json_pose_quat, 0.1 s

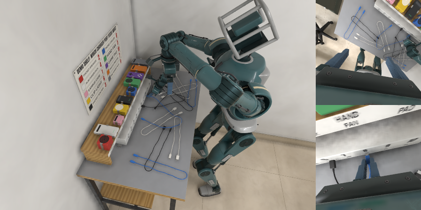R 486 -298 32, 51 -17 -84, -30 -95 1, 11. L 404 103 464, 0 0 -100, 0 -100 0, 110. Base. Camera 502 833 1060, -5 -70 -71, -100 8 -1
{"right": {"position": [0.486, -0.298, 0.032], "rotation": [0.047, 0.949, -0.144, 0.278], "gripper": 0.011}, "left": {"position": [0.404, 0.103, 0.464], "rotation": [0.000, 1.000, 0.001, 0.000], "gripper": 0.110}, "base": [0.000, 0.000, 0.000]}

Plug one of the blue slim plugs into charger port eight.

{"right": {"position": [0.489, -0.300, 0.033], "gripper": 0.000}}
